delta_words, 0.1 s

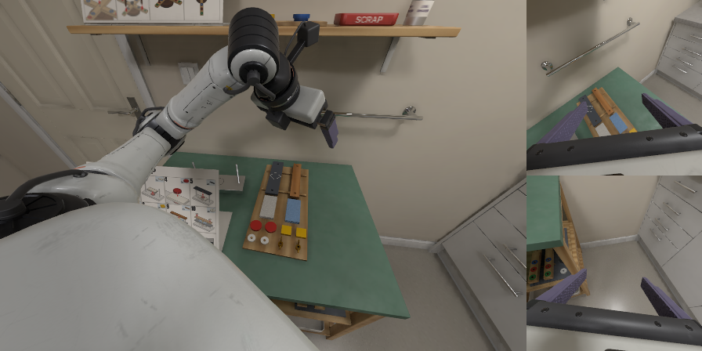R 482 588 -81, 38 71 60, 85 0 -53, 128. L 109 214 399, 47 71 53, 75 0 -66, 128. Base. Head 42 42. Camera 1377, 0 67 74, 100 0 0

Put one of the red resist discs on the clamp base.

R right 0 L left 19 down 28 near 4 tipnear 1 ccw 4 tipleft 1 close 40 B500500500 E500500
